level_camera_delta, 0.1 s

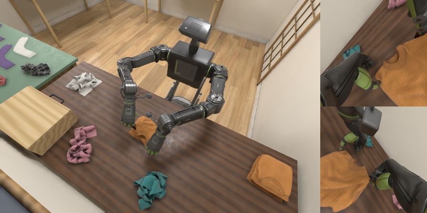R -120 754 381, 0 100 0, -7 0 -100, 0, tips 15 41 124, 22 51 126, 5 42 123, -13 47 121, -27 49 109. L 8 810 279, 13 98 16, 63 -21 74, 53, tips 15 -13 124, 21 -81 125, 4 -81 125, -12 -81 122, -28 -84 109. Base. Camera 886, 4 83 56, 100 -5 0

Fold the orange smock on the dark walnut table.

R492513507500500500501t506540475i497474487m500493496r500500500l500500500 L496508504504492496503t500502500i500499500m500499500r500499500l500499500 B500500500
